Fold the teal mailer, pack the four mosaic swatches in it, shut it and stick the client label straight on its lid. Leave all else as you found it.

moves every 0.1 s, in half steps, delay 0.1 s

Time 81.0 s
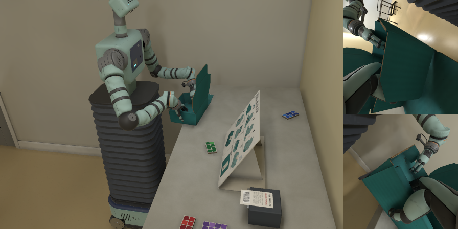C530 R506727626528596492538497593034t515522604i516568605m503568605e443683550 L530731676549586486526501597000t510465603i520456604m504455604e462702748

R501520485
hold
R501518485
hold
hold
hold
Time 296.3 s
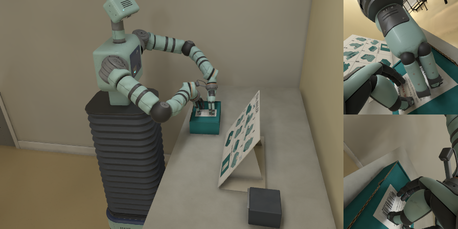C530 R529713620526597497529496596036t512515604i518564605m503564605e482664533 L543714618500600499498501600033t513485604i518440605m504436605e518652707

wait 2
R502502499 Li500498500m500500501
R502506499t501500500
R502508499
hold
R501510497 L501512502t500497500i500501500m500501500
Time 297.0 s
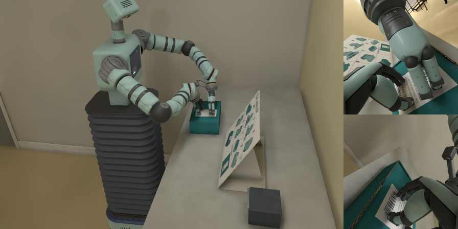C530 R529714620526597496529496596036t512515604i518564605m503564605e482665534 L543714618500600499498501600035t513485604i518437605m504437605e518652707

R496510500t502501501 L504512500
R492510501 L507512501
R489510500 L509512501
R489512500t506500501 L511512500
R487512501t507500501 L511512500
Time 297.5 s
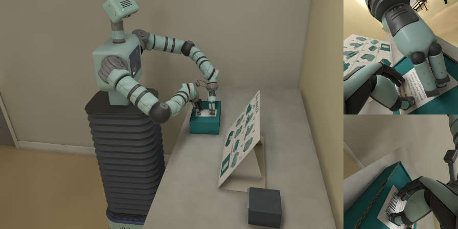C530 R528714620526596496529496596036t508515604i517564605m503564605e481666533 L544714618500600499498501600034t515485604i518438605m504438604e518652706

R487514501t509500501 L511510500
R489514500t510499501i502499501 L513510501
R489514500t512499500 L511510500
Rt513499500
R496516500t513499500 Lt496498500m500499501
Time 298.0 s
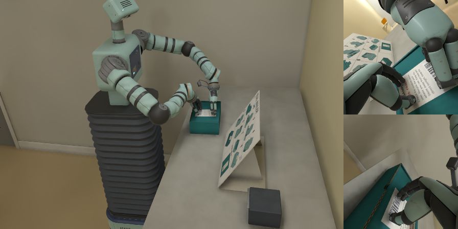C530 R525714621527596497529495596035t508516604i517564605m503564605e480667533 L546714618500600499498501600033t517484604i518439605m504438604e518652705

Lt496499501i500499501
Rt512499500i503499500
Rt512499500 Li500498500
Rt513499501
R496504500 L503500503t495500500m500498500
R496480500 L503476503
R493456477t511495500i500504500m500503500 L506452524
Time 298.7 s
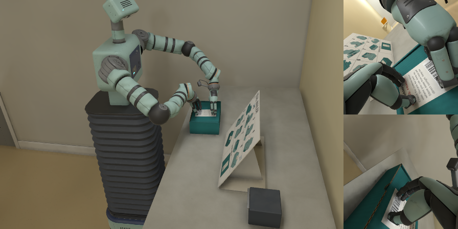C530 R525714621526596496529496596035t513516604i519563606m503564605e480666533 L546713618500600500498500600033t516484605i518437605m504438605e518652705

R483440438t498496500i498504500 L507438564t499502500i500498501m500498501
R474444411501504502500t491496500i498505500m500504500 L503442594t500505500i500495500m500496500
R472454403505508507500t491496500i499505500m500505500 L493454607498498501500t500508500i500493500m500493500
R477466403509512511500t494496500i500505500m500505500 L486468612498494501500t500505500i500496500m500496500
R484476400511516515500t497494500i500506500m500507500 L482478616498492501500t500508500i500493500m500493500
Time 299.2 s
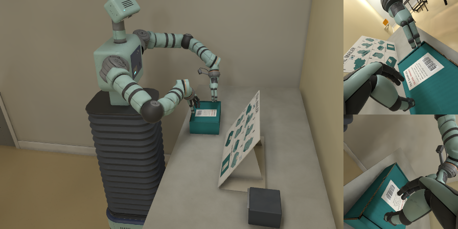C530 R521701604524597498532494595046t515510605i518568606m503568605e472654517 L548701636501600498497502600043t513488605i518432605m504433605e514644723

R487482401511518517500t499496500i500504500m500504500 L480484617498492501500t500504500i500497500m500497500
R486484400511520517500t499492500i500507500m500507500 L477484616498492501500t500508500i500492500m500492500e434468586
R484482400511520517500t500495500i500505500m500505500 L475484617499492503500t500504500i500496500m500496500
R482482401510520518500t500492499i500508499m500508500 L475482617497492503500t500508500i500492500m500492500
R486484426507514512500 L479486589498494501500t500507500i500493500m500493500
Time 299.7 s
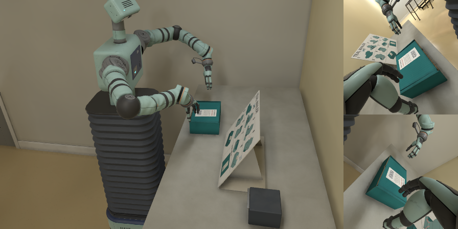C530 R517696576510599506549490587064t513501605i518577606m503578605e451639503 L542696668501600496489504599061t513497605i518424606m504424605e497636748

R494492466504506505500i500504500 L489494541
R501498491501502502500t500498500 L498498510501498502500
L503500501
R500500500
hold
